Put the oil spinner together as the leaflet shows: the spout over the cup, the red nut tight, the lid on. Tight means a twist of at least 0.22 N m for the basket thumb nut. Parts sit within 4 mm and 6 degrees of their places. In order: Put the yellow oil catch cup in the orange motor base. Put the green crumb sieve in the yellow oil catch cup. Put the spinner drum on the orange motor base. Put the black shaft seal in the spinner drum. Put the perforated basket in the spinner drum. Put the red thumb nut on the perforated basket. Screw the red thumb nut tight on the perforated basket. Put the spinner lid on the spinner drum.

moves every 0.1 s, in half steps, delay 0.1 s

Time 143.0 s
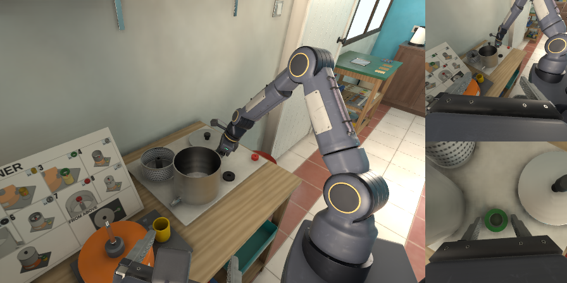C536 R515666446460592507518500598060e572549408 L501581297513547588597514479110e561524221

R502498498500500500485
hold
hold
hold
R500498498500500500495
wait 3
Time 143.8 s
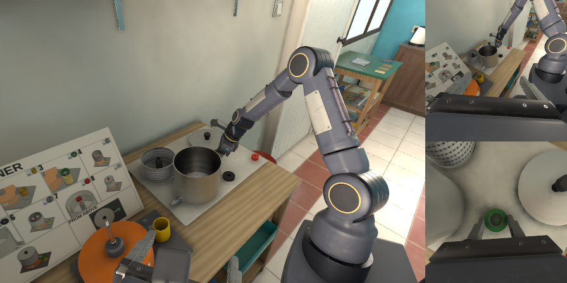C536 R515666446460592507518500598050e572549408 L501581297513547588597514479110e561524221

R502480498
R502460498
R502448498
R500448498
R500460498
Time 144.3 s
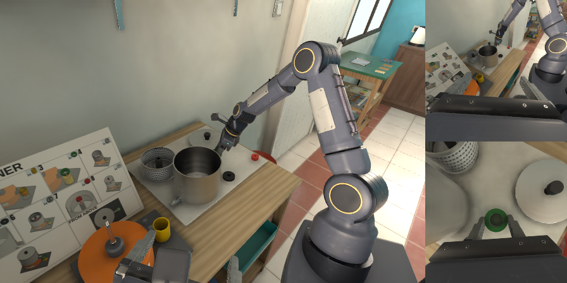C536 R516658446460592507518500598050e573545404 L501581297513547588597514479110e561524221

R500474498
R502486498
hold
hold
R500500500
R500496500
